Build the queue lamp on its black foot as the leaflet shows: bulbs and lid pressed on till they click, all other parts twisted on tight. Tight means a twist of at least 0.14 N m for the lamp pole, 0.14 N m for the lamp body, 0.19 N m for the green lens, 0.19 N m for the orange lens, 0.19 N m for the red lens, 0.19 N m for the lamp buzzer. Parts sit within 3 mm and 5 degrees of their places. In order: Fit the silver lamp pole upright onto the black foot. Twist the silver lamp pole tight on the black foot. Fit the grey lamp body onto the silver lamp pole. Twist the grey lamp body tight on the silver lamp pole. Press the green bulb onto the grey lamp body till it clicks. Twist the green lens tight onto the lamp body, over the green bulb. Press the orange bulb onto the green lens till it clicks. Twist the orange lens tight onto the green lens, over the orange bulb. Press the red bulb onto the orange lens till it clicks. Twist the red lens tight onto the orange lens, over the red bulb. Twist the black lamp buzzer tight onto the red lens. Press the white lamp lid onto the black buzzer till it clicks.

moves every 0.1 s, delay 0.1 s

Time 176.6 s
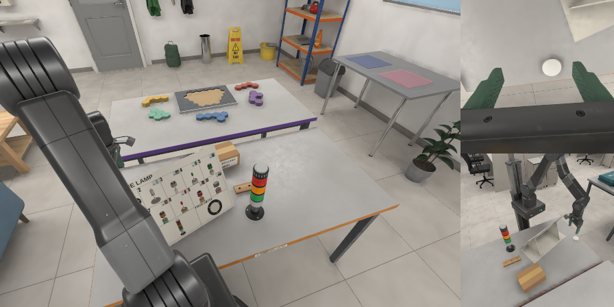C543 R390661389500600500525500403086e422536331 E469543

R473542483
R475543482
R477545482500501500500
R479545482
R484541485
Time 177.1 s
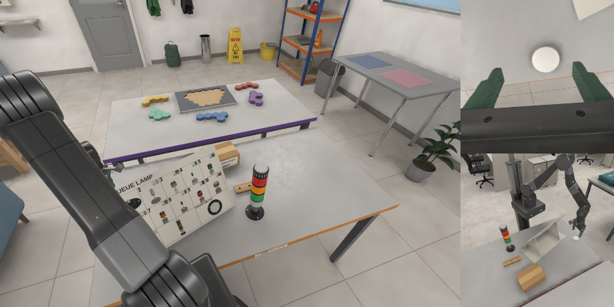C543 R376685380501600500524500403086e406550334 E469543

R488536488500500501500
R493528492
R497520495
R500510498
hold
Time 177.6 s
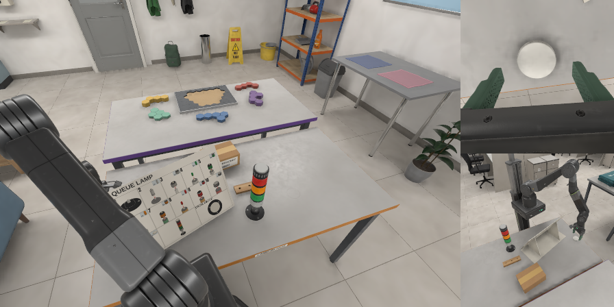C543 R371702376500600500524500403086e396562336 E469543

hold
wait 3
R502499500
hold
hold
hold
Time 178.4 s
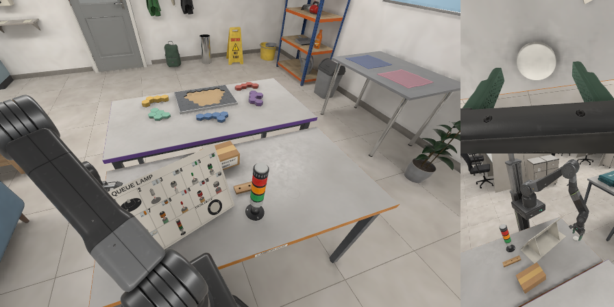C543 R371702376500600500524500403086e396563336 E469543

R501508500500501500481
R502516501
R502517501500500500500
R501513500
R501507500
hold
